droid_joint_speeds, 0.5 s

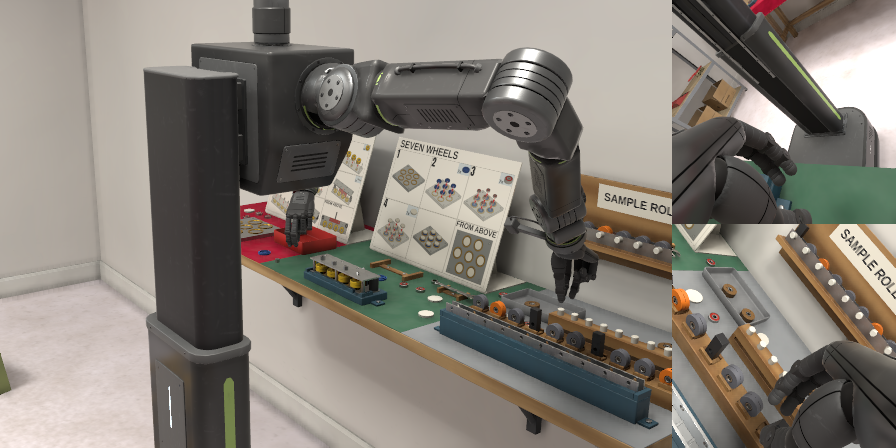R joints -19 101 -21 119 43 -17 47, 401 -379 152, 0 0 -100, 96 29 0, 16, tips 12 25 104, 20 54 105, 5 54 106, -8 33 55, -18 33 50. L joints 83 65 -128 84 127 -70 -137, 347 380 72, -1 -1 -100, 73 69 -1, 28, tips 12 -19 105, 20 -60 105, 5 -60 105, -8 -34 55, -18 -34 49. Torso joints 826. Base. Camera -705 -1219 640, 57 78 -27, 81 -59 1

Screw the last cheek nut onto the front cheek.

[0.01, 0.02, -0.01, 0.01, 0.01, 0.01, 0.01, 0.80, 0.000, 0.000, 0.000, 0.000, 0.000, 0.000, 0.000, 0.000, 0.000, 0.000, 0.000, 0.000, 0.000, 0.000, 0.000, -0.47, 0.07, 0.32, -0.43, 0.43, 0.15, 0.06, 0.65, 0.000, 0.000, 0.000, 0.000, 0.000, 0.000, 0.000, 0.000, 0.000, 0.000, 0.000, 0.000, 0.000, 0.002, 0.002, -0.005, 0.000, 0.000, 0.000]
